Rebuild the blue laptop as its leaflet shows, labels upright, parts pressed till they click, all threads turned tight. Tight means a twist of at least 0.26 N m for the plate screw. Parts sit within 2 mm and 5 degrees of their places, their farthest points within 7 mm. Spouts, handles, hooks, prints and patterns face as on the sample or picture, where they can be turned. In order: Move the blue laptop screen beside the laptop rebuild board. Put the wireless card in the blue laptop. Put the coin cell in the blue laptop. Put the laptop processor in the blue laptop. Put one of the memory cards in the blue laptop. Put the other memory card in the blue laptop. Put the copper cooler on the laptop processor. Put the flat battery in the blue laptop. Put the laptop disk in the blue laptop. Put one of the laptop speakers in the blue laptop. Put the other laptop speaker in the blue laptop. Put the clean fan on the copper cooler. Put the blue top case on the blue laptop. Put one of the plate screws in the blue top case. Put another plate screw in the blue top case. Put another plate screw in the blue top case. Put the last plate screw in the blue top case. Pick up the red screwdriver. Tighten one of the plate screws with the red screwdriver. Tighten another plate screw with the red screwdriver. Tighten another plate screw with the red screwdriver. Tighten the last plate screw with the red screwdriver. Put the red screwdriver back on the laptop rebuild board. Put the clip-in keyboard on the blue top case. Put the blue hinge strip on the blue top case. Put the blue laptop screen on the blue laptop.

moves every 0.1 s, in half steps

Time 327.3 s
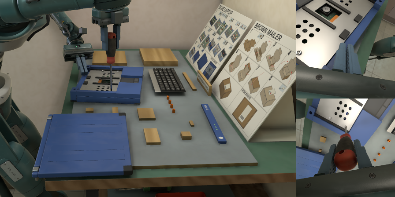C522 R472582552499600500582501557033e480528477 L444618597535556425409502459003e382555690

R502496502500568500500
R502490502500514500500
R500490500500452500500
R498496498500406500500
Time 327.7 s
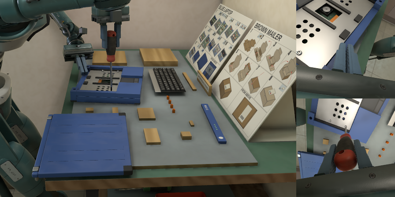C522 R472581552499600500579501561033e480527477 L444618597535556425409502459003e382555690

R498500500500386500500
R500500500500382500500e502508500
R500500500500380500500
R500500498500382500500
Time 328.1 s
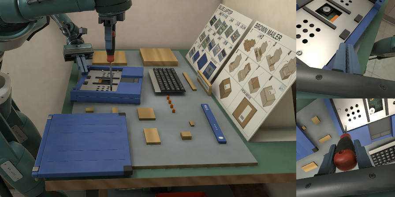C522 R472581552499600500504500600033e480530477 L444618597535556425409502459003e382555690

R500500498500382500500
R502500498500382500500
R502500498500380500500
R502500498500382500500e500506500
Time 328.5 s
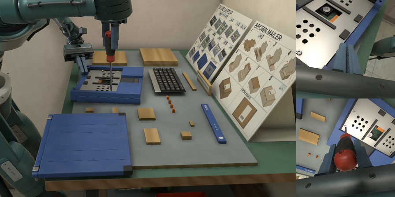C522 R472581551499600500426500567033e481533477 L444618597535556425409502459003e382555690

R502500498500382498500
R502498500500380498500
R502500500498382500500
R504500500498382500500
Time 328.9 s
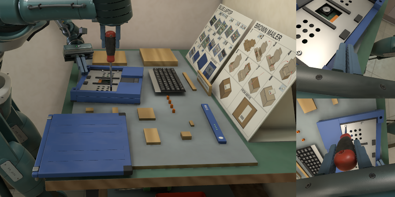C522 R472581551500600499401500486033e481535477 L444618597535556425409502459003e382555690

R504500502500382500500
R502500502500382500500e500504498
R502500502500380500500
R502498502498380500500
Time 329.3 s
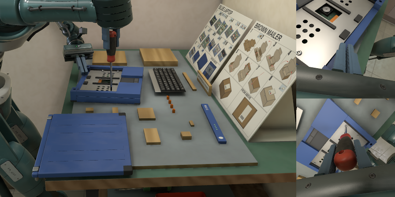C522 R473581551500600500447501415033e481537477 L444618597535556425409502459003e382555690

R502500502498382500500
R502500502500382500500
R502500502500382500500
R502500502498390500500
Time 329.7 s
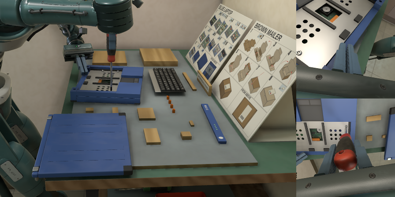C522 R473581551500600501530501405033e482540478 L444618597535556425409502459003e382555690

R500500502498428500500
hold
hold
hold
R500508500
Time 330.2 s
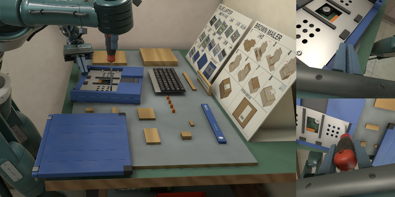C522 R473581552500600500550500413033e482541478 L444618597535556425409502459003e382555690

R500516500500508500500
R502512498500548500500e498498496
R502506498500592502500e498492498
R502506498500616502500
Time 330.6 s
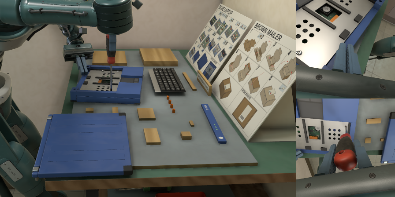C522 R473582551500600500518500402033e482541478 L444618597535556425409502459003e382555690

R500506498500620500500
R500506500500620500500
R500506500500622502500e498488496
R500506500500622502500
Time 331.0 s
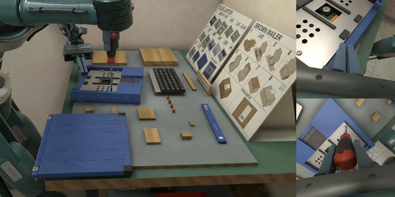C522 R473582551500600499436500423033e482539478 L444618597535556425409502459003e382555690

R500506500500622502500
R500506500500622500500
R500506500500620500500
R500506500500620500500
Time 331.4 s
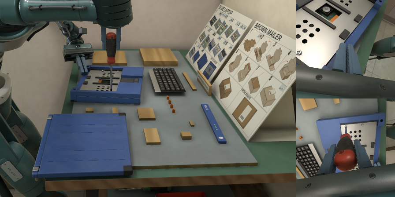C522 R473582551499600499400499501033e481537478 L444618597535556425409502459003e382555690

R500506500500622500500e497488492
R500506500500622500500
R500506502500620500500
R500506502500620500500
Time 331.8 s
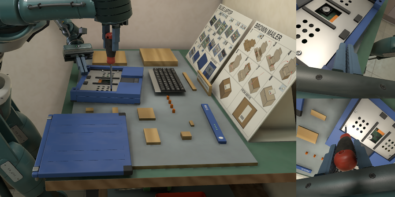C522 R472582551499600499437500578033e481534477 L444618597535556425409502459003e381556690

R500506502500622500500
R500506502500622500500
R502506502500622500500
R502506500502620500500e496488496
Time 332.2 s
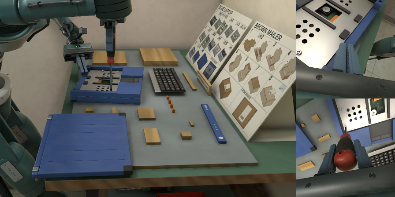C522 R472582551499600500520501598033e481533477 L444618597535556425409502459003e381556690

R502506500502622500500
R502506502500622500500
R502506502500612502500
R502498502500568502500
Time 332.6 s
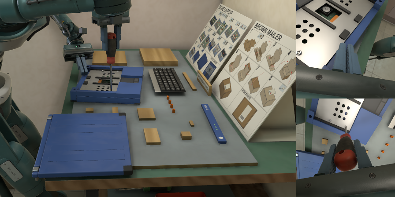C522 R472582551499600501587501549033e480530476 L444618597535556425409502459003e382555690

R502492500500514500500
R500490500500456500500e498492498
R500494500500414500500
R500498500500394500500
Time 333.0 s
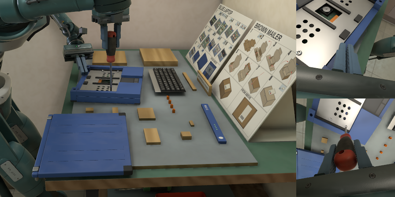C522 R472581551499600501574501567033e480529476 L444618597535556425409502459003e382555690

R502500500500390500500
R500500500500390500500
R500500500500390500500
R500500500500392500500
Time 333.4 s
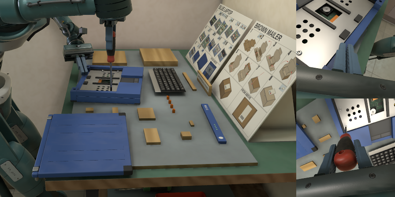C522 R472581551498600500502500600033e481533477 L444618597535556425409502459003e382555690

R502500500500392500500e502508500
R502500498500390500500
R502500500502388500500
R502500500502390500500
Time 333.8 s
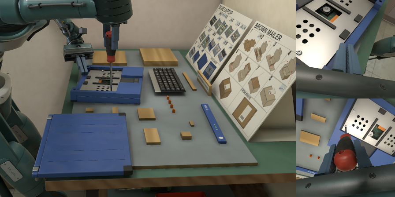C522 R472581551499600500429499570033e481535477 L444618597535556425409502459003e382555690

R502500500500390500500
R500500500500390500500e502506504
R502500500500390500500
R502500500500390500500
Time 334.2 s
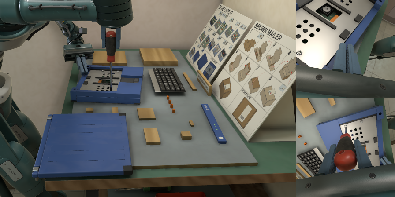C522 R473581551499600499400499497033e482537477 L445618597535556425409502459003e382555690

R502500500500398500500
R502500502500434500500
hold
R500500500
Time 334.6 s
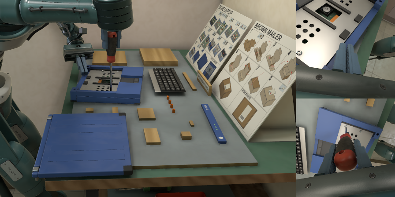C522 R473581551500600499413499450033e482539478 L444618597535556425409502459003e382555689

R500500500500500500500
hold
R502506500
R502514500500508500500
R500512500500546500500
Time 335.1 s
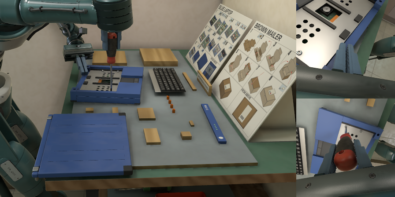C522 R473582551500600499413499452033e482539478 L444618597535556425409502459003e382555689

R498506500500590500500e498490498
R498506500500610502500
R500506500500616502500
R500506500500618502500
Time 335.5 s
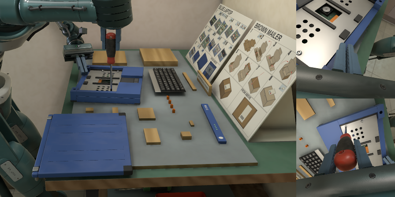C522 R473582551499600499402500522033e481537477 L444618597535556425409502459003e382555690

R498506500500616500500
R498506500500616500500
R498506502500616500500e498490496
R500506502500616502500
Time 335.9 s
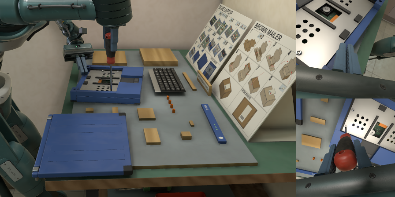C522 R472582551499600500452500588033e481536477 L444618597535556425409502459003e382555690

R500506502500608502500
R500506502500570502500
hold
R500506500
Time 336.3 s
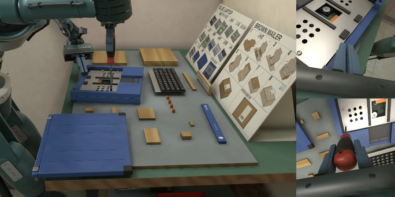C522 R472582551499600500501500600033e481534477 L444618597535556425409502459003e382555690

hold
R500506500500504500500
R500506500500514500500
R500506500500522502500
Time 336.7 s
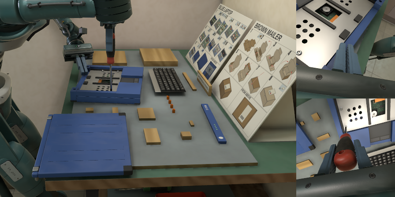C522 R472582551499600500507500600033e481534477 L444618597535556425409502459003e382555690

R502506500500518502500
hold
hold
R500506500
R500506500500504500500
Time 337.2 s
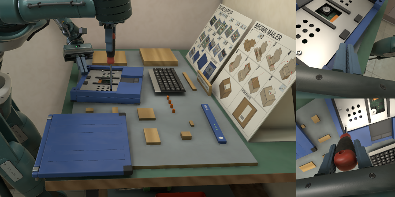C522 R472582551499600500511500599033e481534477 L444618597535556425409502459003e382555690

R500506500500514500500
R500506500500522500500
R500506500500518502500
R502506500500510502500
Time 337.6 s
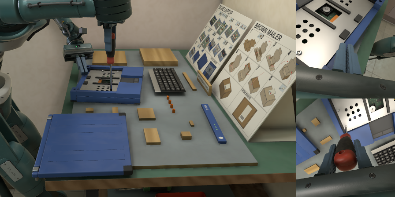C522 R472582551499600500521500598033e481534476 L444618597535556425409502459003e382555690

hold
hold
R500506500500510500500e498494498
R500506500500516500500
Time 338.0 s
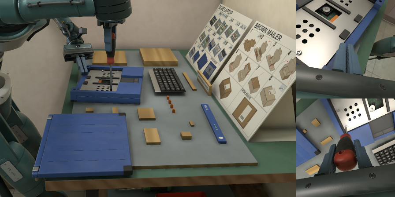C522 R472582551499600500524500597033e481533476 L444618597535556425409502459003e382555690

hold
R502506500500508502500
hold
hold
